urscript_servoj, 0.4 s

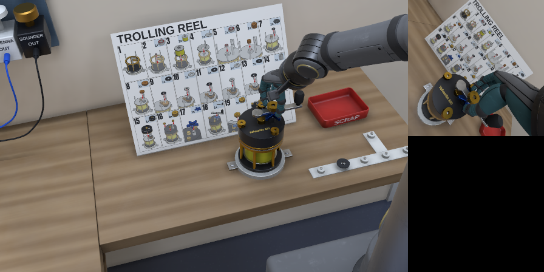R joints 61 26 75 121 -59 24 42, 488 65 989, -2 -1 -100, 98 20 -2, 31, tips 13 17 105, 20 61 105, 5 61 106. Torso joints 578. Base. Camera -220 350 1658, 70 -13 -70, -23 -97 -6
servoj([1.0695, 0.4481, 1.3046, 2.1175, -1.0212, 0.4183, 0.7251])
rq_move(156)
set_thumb([0.013, 0.017, 0.105])
set_index([0.020, 0.061, 0.105])
set_middle([0.005, 0.061, 0.106])
set_torso([0.578])
set_base([0.000, 0.000, 0.0000])

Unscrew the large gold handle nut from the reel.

servoj([0.4322, 0.4234, 0.9173, 1.9315, -1.1562, 1.0725, 1.9062])
rq_move(157)
